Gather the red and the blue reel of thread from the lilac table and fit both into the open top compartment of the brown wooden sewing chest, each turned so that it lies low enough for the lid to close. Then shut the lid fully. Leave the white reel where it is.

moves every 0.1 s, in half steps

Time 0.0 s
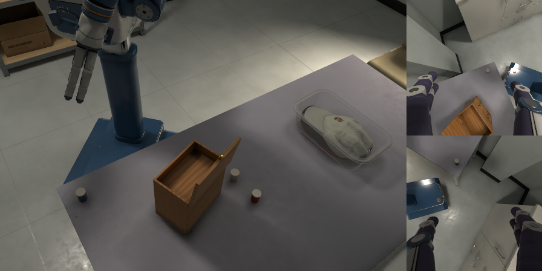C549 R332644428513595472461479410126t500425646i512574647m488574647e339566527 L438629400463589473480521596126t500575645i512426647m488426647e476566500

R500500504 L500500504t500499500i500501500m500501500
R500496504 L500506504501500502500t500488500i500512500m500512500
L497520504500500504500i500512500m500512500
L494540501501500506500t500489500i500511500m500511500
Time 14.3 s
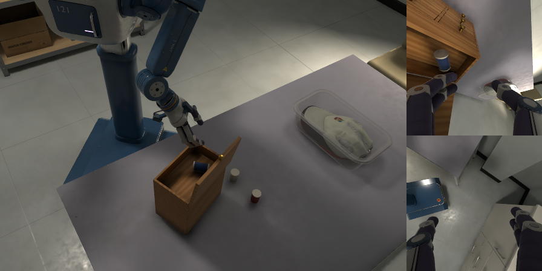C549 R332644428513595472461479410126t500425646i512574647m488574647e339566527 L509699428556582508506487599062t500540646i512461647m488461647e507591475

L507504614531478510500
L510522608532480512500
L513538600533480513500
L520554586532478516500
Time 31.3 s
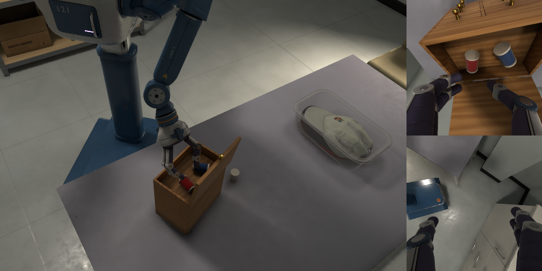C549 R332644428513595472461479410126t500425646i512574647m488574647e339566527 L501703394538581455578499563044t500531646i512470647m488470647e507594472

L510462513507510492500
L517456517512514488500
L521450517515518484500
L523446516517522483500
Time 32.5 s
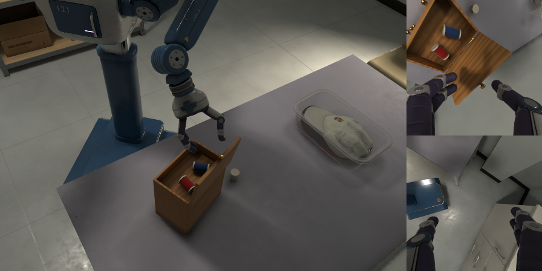C549 R332644428513595472461479410126t500425646i512574647m488574647e339566527 L514674396544582464590456508062t500540646i512461647m488461647e518590490

L540482490521528488500
L541490488519528489500
L537496485517530490500
L534500482517530490500
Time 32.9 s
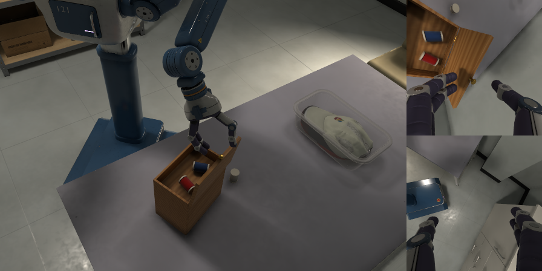C549 R332644428513595472461479410126t500425646i512574647m488574647e339566527 L521672391542584466585450482062t500540646i512461647m488461647e520592489

L528500485518528492500
L522500490519528493500
L516500497519526493500
L510502502517522494500
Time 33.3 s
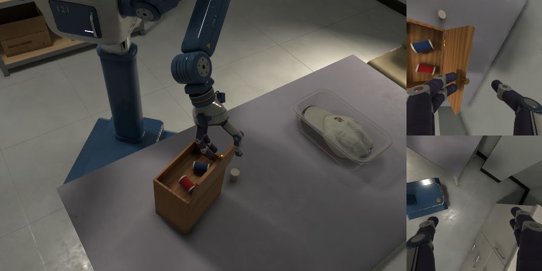C549 R332644428513595472461479410126t500425646i512574647m488574647e339566527 L525673387540586469576450459062t500540646i512461647m488461647e518593485

L504502505514518498500
L503504507511514499500
L502506510508508498500
L501508513506504499500
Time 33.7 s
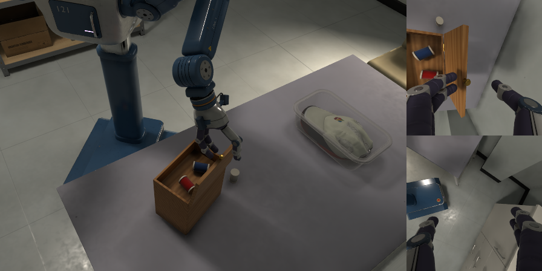C549 R332644428513595472461479410126t500425646i512574647m488574647e339566527 L524674387538588472571453448062t500540646i512461647m488461647e516592483

hold
L505500511
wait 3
L504498509
hold
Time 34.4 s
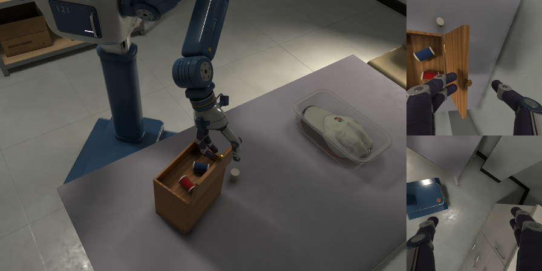C549 R332644428513595472461479410126t500425646i512574647m488574647e339566527 L524675387538588473571453448062t500540646i512461647m488461647e516592482

L502498510
hold
hold
hold
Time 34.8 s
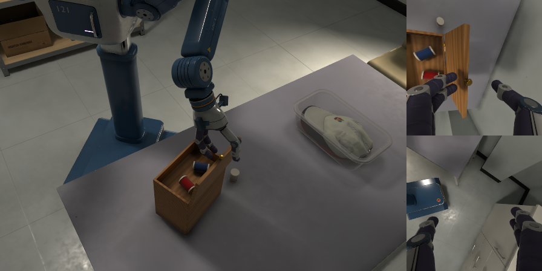C549 R332644428513595472461479410126t500425646i512574647m488574647e339566527 L524675387538588473571453448062t500540646i512461647m488461647e515592482

L503512512t500488500i500512500m500512500
L501528513
L500538515t500495500i500503500m500503500
L499540516t500495499i500504499m500504499
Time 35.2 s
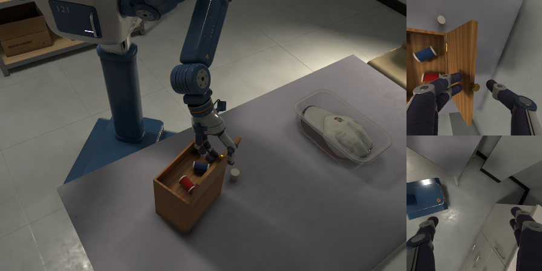C549 R332644428513595472461479410126t500425646i512574647m488574647e339566527 L523681387538588473571453448045t500531646i512469647m488469647e516594481

L499536516500500500500t500497500i500504500m500504500
L495532518499500498500t500495499i500504499m500505499
L490518522498500496500t500493498i500505499m500506498
L486502526497500493500t500498500i500501500m500502500
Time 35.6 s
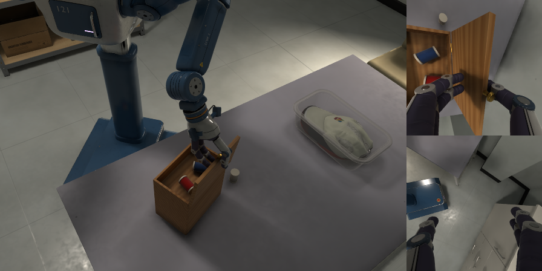C549 R332644428513595472461479410126t500425646i512574647m488574647e339566527 L520687389540587471570451448033t500525644i512474646m488475646e516595479

L480496529497500493500t500501501m500500501
L477496531495498494500
L473498532495498494500m500499500
L470502536495500494500
